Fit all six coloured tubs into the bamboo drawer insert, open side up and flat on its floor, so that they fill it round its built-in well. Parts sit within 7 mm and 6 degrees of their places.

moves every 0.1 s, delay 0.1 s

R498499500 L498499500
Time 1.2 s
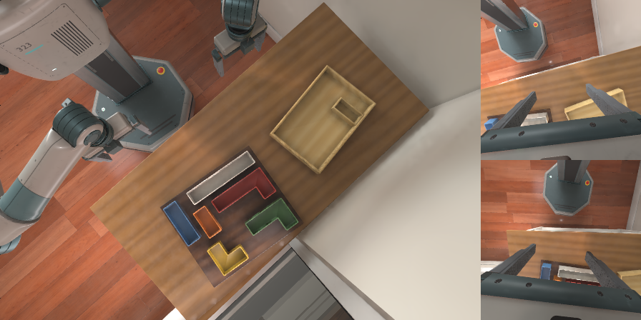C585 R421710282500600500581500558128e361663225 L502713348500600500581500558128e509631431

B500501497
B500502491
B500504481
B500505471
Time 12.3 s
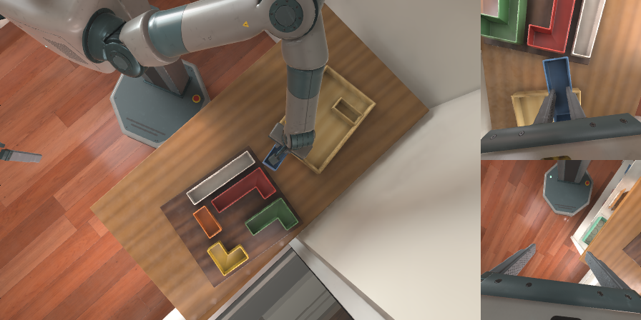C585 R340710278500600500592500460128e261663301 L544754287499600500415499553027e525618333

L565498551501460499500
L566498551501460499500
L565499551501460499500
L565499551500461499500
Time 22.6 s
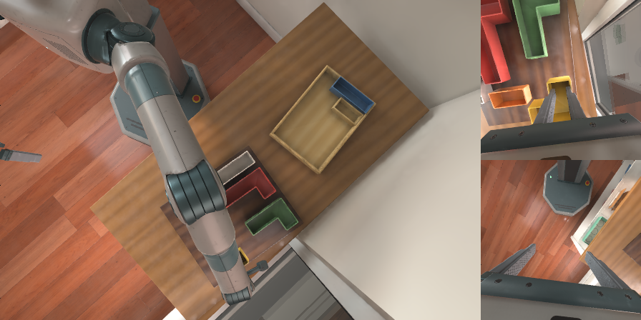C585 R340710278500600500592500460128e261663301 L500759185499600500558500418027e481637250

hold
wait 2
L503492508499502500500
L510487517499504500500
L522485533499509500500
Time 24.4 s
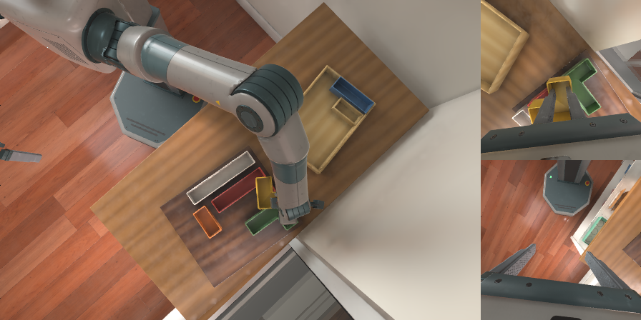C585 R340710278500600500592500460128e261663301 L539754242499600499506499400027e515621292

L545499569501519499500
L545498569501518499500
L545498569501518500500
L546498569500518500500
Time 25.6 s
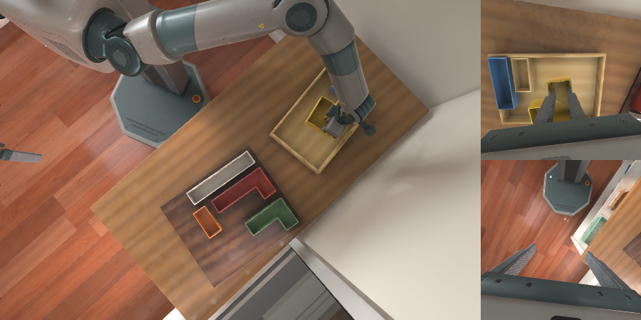C585 R340710278500600500592500460128e260663301 L584758307500600500445499416027e533632343

L517504528500507499500
L509502516500504499500
hold
hold
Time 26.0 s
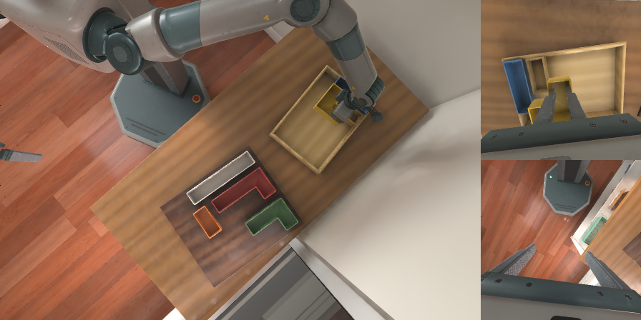C585 R340710278500600500592500460128e260663301 L591760317499600500437499423027e535637350

hold
hold
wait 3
L500498500
hold
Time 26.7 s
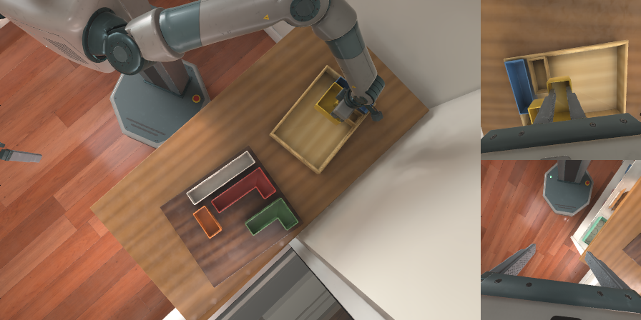C585 R340710278500600500592500460128e261663301 L591760318500600500436500423027e535637350

hold
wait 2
L500501501
L500503501
L500506501
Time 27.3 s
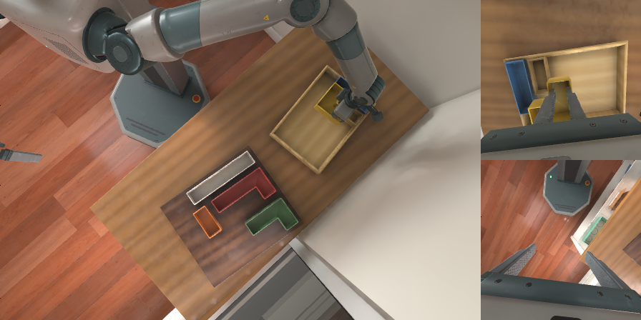C585 R340710278500600500592500460128e261663301 L592760318500600500436500423027e535638350

L500507501
L500507502
L500507502
L500506502
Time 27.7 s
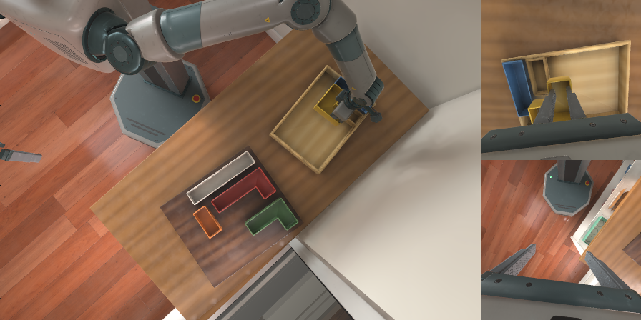C585 R340710278500600500592500460128e261663301 L592763318500600500436500423027e535639350

L500505502
L500506502
L500508501
L500512501
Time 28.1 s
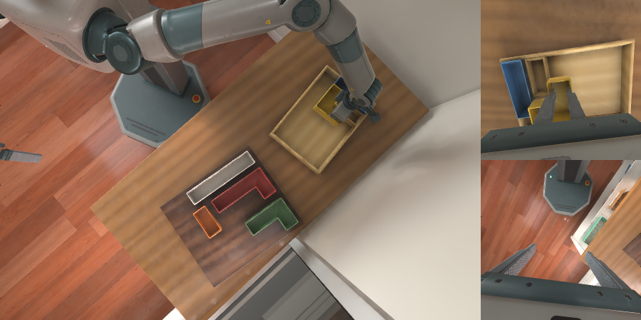C585 R340710278500600500592500460128e261663301 L592765318500600500436500423027e536641349

L501515501
L502516502
L502515502
L501513502
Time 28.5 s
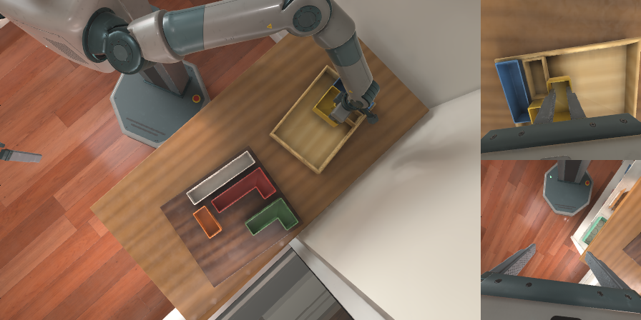C585 R340710278500600500592500460128e261663301 L592770318500600500436500423027e537644348

L500510501
L500506501
hold
hold
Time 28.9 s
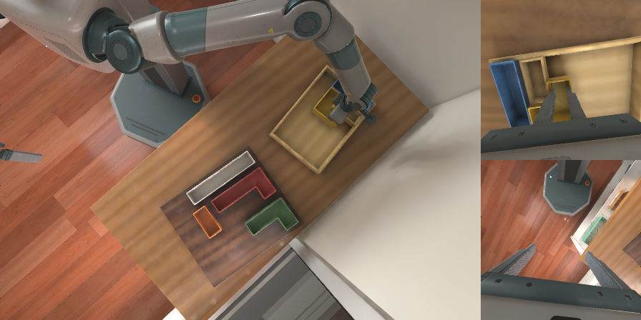C585 R340710278500600500592500460128e260663301 L593774318500600500436500423027e538647347

L500500501500500500500
hold
hold
L500499501500500500490
L500499501500500500490
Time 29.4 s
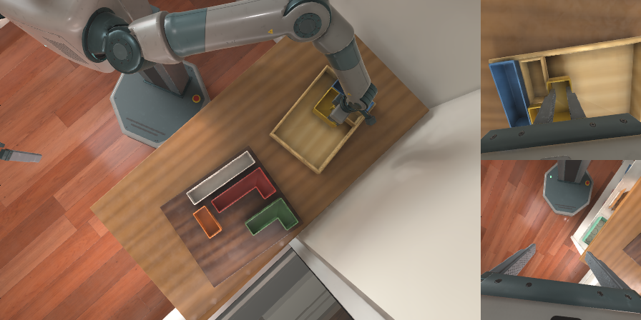C585 R340710278500600500592500460128e261663301 L593774318500600500436500423027e538648347

L500497501500500500490
L499494501500500500496
L499487501
L499480502
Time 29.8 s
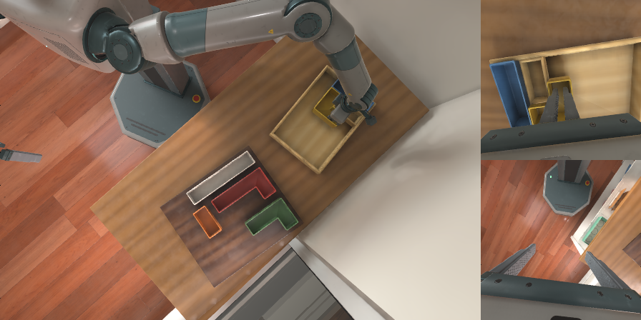C585 R340710278500600500592500460128e261663301 L593773318500600500436500423013e538647347

L500474502
L499471501
L493474496e494483505
L486476489500501500500e493480500
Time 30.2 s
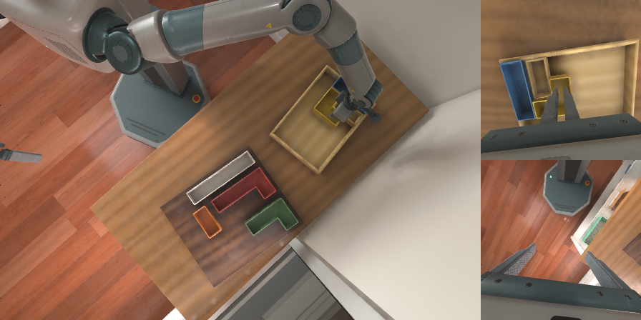C585 R340710278500600500592500460128e261663301 L593766318500600501436500423013e537642348

L471479477500502500500
L457481465500503500500
L446487457499503500500
L441492452499504500500
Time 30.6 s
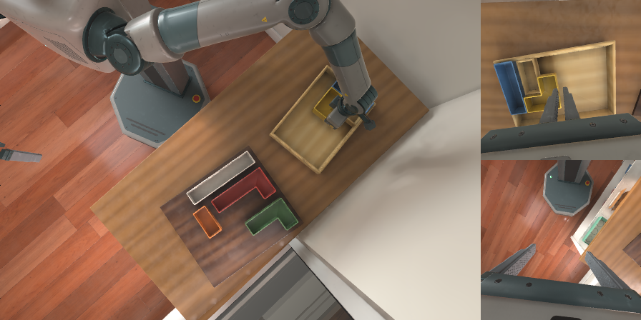C585 R340710278500600500592500460128e261663301 L584759310500600501435501424013e534634346

L439497451499504501500
L439499450500504501500
L439500450500504501500
L438500450499504501500e488486457
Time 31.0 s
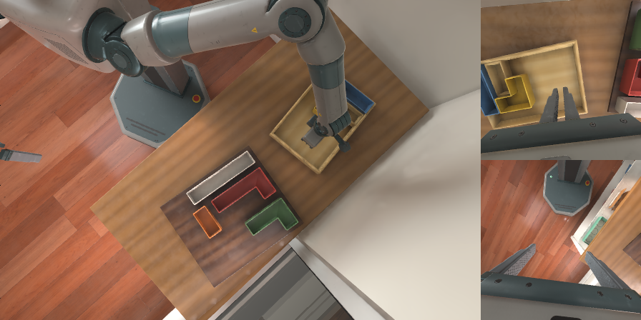C585 R340710278500600500592500460128e261663301 L564757294501600501431501427013e529624335

L438499451499504501500e487488458
L438499451499504501500e485490456
L439499451499504501500e483491453
L439500451499504501500e482493451
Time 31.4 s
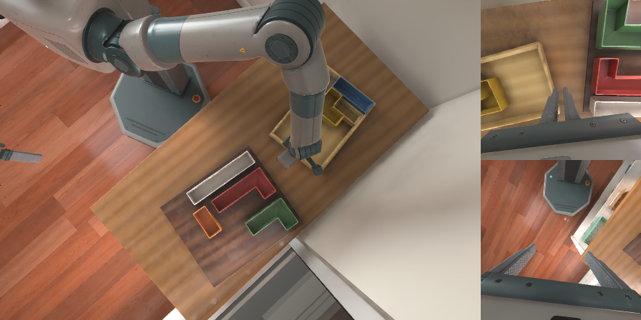C585 R340710278500600500592500460128e261663301 L545757277500600501428501430013e524619320

L438499450499504501500e480495451
L438499451500504501500e479497451
L438499451500504500500e477499451
L439499451499504500500e475500452
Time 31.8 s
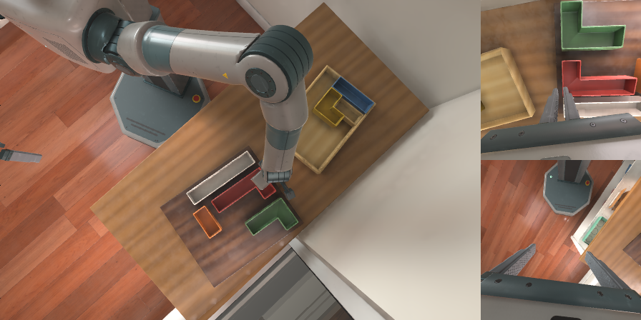C585 R340710278500600500592500460128e261663301 L525758261500600501425501434013e517616303

L439499451499504501500e474502453
L439499450499503501500e473504454
L439500450499504501500
L439502450499504501500
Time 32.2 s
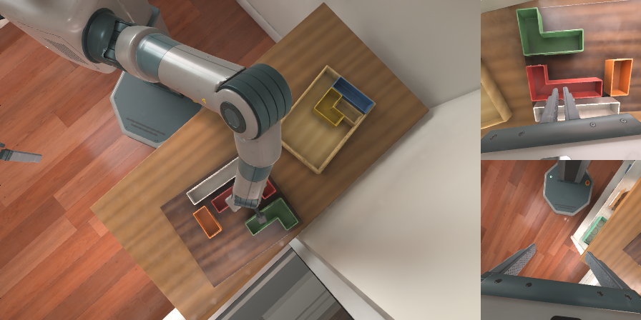C585 R340710278500600500592500460128e261663301 L505758244500600501422501437013e508615287

L439505450499504501500
L439508451499504501500
L444510456
L452509462499503501500
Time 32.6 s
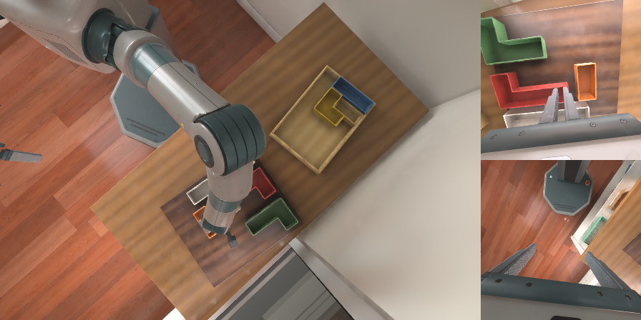C585 R340710278500600500592500460128e261663301 L486760228500600501420501441013e498619272

L464507471
L476504481
L487502490499501500500
hold
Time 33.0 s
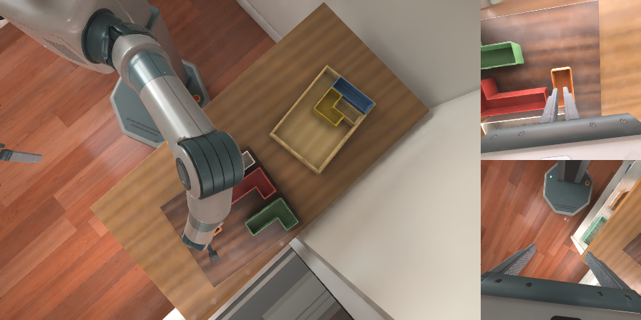C585 R340710278500600500592500460128e261663301 L474763219500600501418500442013e489623262

hold
hold
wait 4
L500498502
hold
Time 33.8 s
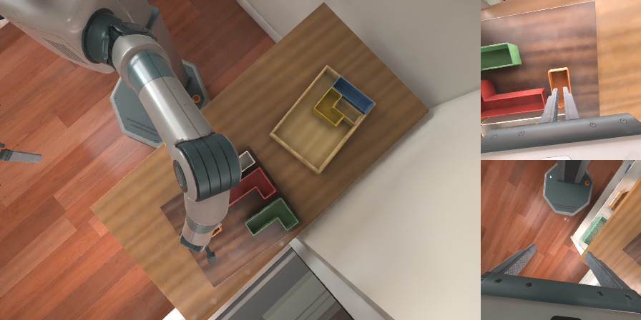C585 R340710278500600500592500460128e261663301 L473763218500600500418500443013e488623261

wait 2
L500504501
L499511501
L499518501
L499522500
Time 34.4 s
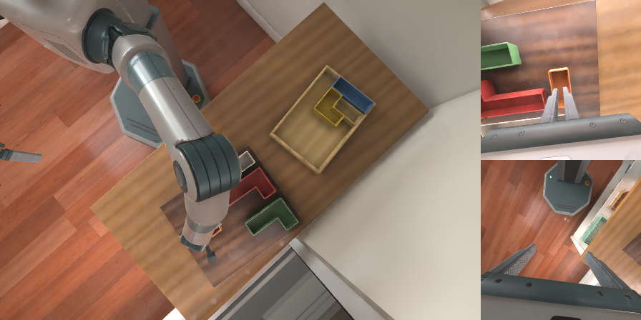C585 R340710278500600500592500460128e261663301 L473764218500600500418500443013e488624260

L500522501
L500518501
L499511501
L499505501499500501517
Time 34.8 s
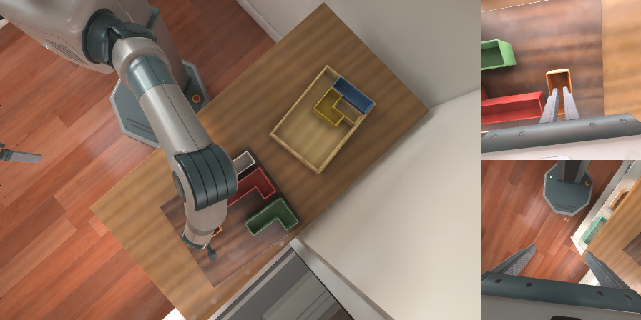C585 R340710278500600500592500460128e261663301 L473772218500600501418500443013e486629256

L499502501
hold
L500500502
L500499502
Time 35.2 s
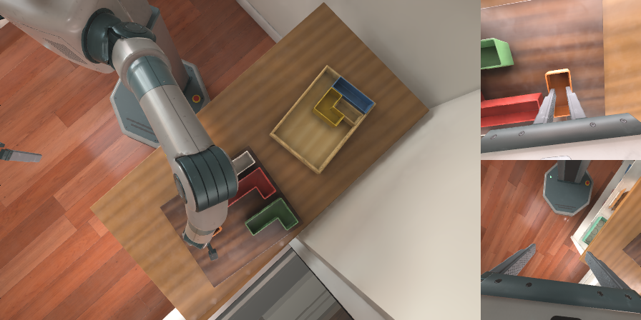C585 R340710278500600500592500460128e261663301 L473773218499600500418499443027e487630256

L500496502
L500490502
L500479501
L499470501
L499465501
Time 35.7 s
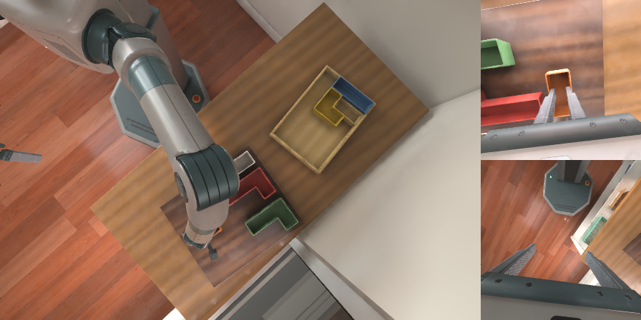C585 R340710278500600500592500460128e261663301 L474771218499600500418499443027e487628257

L499466502
L500473501
L500481501
L500489501
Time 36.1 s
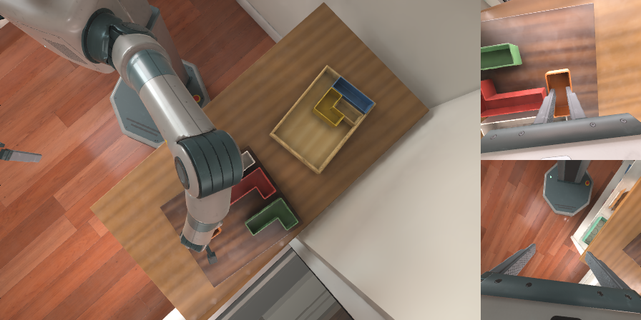C585 R340710278500600500592500460128e261663301 L473761218499600499418499443027e489622263

hold
hold
L499498502
hold
hold
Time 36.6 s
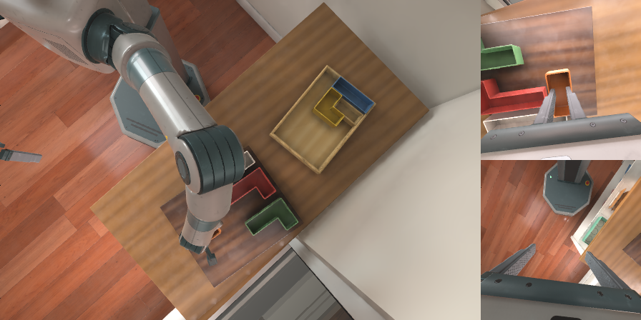C585 R340710278500600500592500460128e261663301 L473758218499600500418499443027e489620264

hold
L506493506500502499500
L515488513500505499500
L531486525500510499500
L545489536500516500500
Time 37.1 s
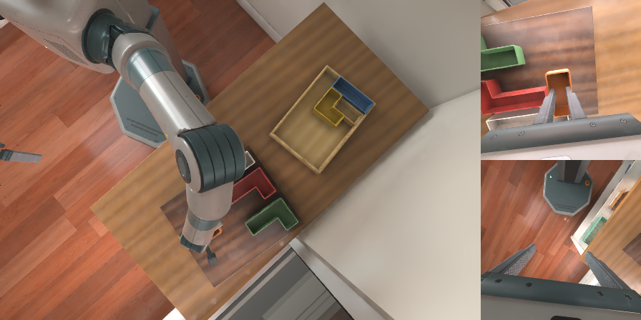C585 R340710278500600500592500460128e261663301 L475757219500600500417500444027e490619266

L556493545500520500500
L561497549500522500500
L563499551500522500500
L564499551500523499500
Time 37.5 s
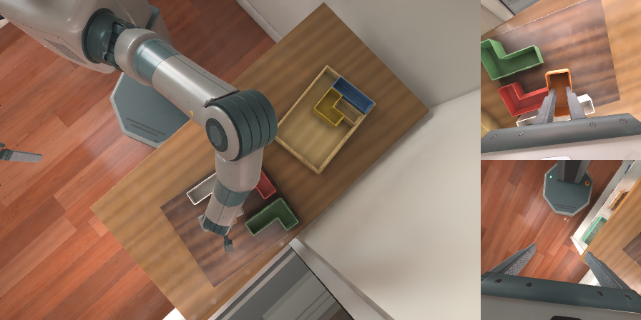C585 R340710278500600500592500460128e261663301 L491754231499600499408499461027e504617281

L564499552501523499500
L564499552501523499500
L564499552501522499500
L565499552501522499500
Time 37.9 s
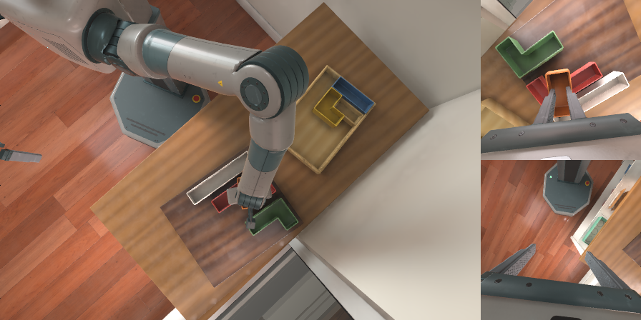C585 R340710278500600500592500460128e261663301 L512754247499600499401499486027e517618299

L565499552501523499500
L566498552500523499500
L565499552500523499500
L565499552500523499500
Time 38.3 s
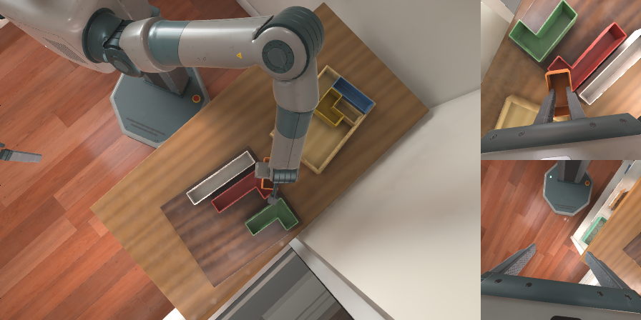C585 R340710278500600500592500460128e261663301 L533754264499600500401499512027e525621317

L565502552501523499500
L565504551501523499500
L564508551501522499500
L563510550500522499500
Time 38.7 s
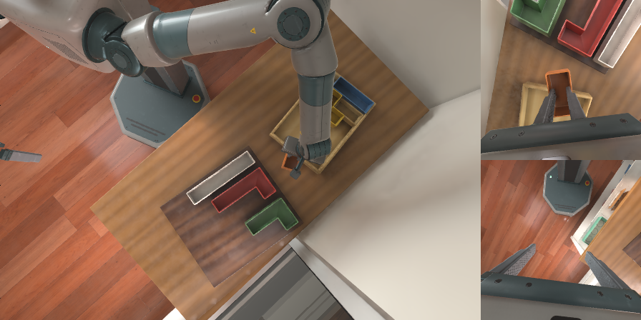C585 R340710278500600500592500460128e261663301 L554755280499600500407499537027e530626334

L558511547500520499500
L550510541500518499500
L537507531501514499500
L525504521501509499500
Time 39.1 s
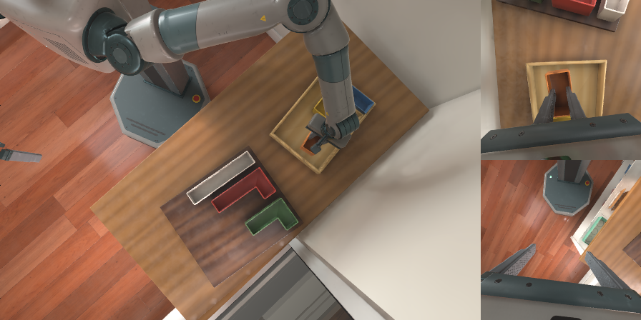C585 R340710278500600500592500460128e261663301 L574759295499600499418499557027e534636346

L514501512501505499500
L507500506500502499500
hold
hold
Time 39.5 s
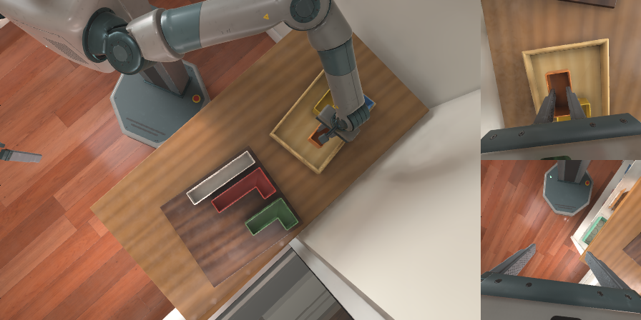C585 R340710278500600500592500460128e260663301 L580760300499600500423499564027e535639349

hold
hold
L499500501
L499501501
L499504501
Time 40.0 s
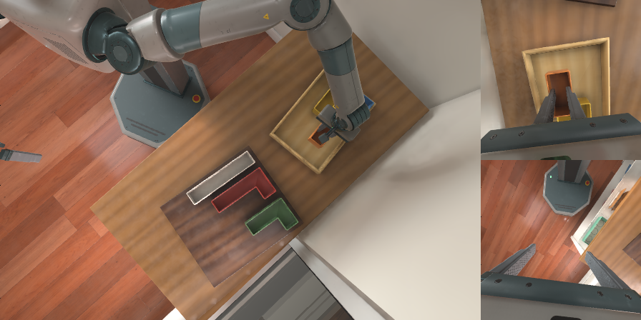C585 R340710278500600500592500460128e261663301 L580760300500600500423500564027e535639349

L500506501
L500507501
L501507502
L501506503
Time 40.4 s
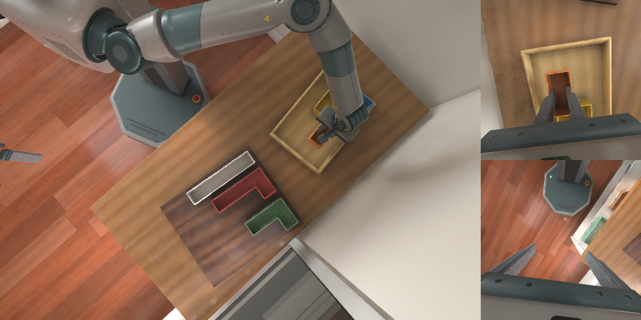C585 R340710278500600500592500460128e261663301 L581763300500600500423500564027e536641348

L501505503
L500506503
L500508502
L500511501
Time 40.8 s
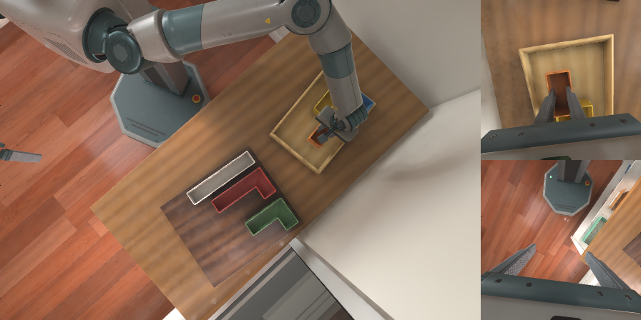C585 R340710278500600500592500460128e261663301 L581765301500600500423500564027e536642348

L500514501
L499516501
L499516502
L499514501
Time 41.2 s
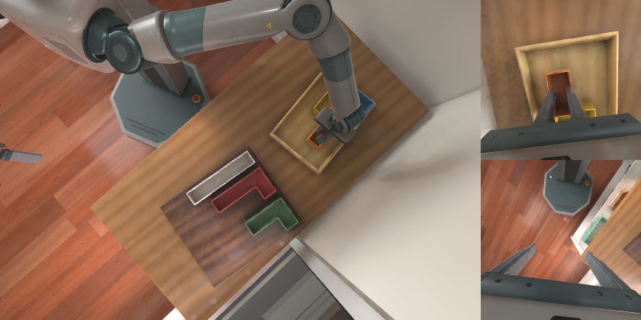C585 R340710278500600500592500460128e261663301 L581770301500600500423500564027e537645347

L500510501
hold
L500502501
hold
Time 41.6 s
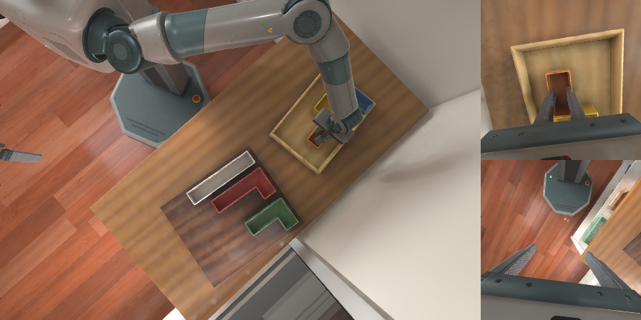C585 R340710278500600500592500460128e261663301 L581773301500600500423500564027e538647345

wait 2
L499500501500500500490
L499499501500500499490
L499497501500500499490
L499494501
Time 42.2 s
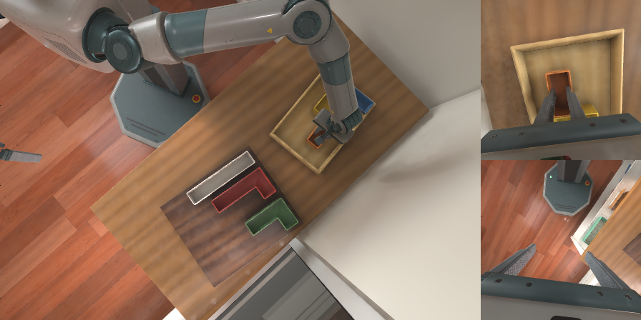C585 R340710278500600500592500460128e261663301 L581773301500600500423500564027e538647345

L500488501500500500500
L500481501500500500493e498494507
L499475502500500500496e496489510
L498471501
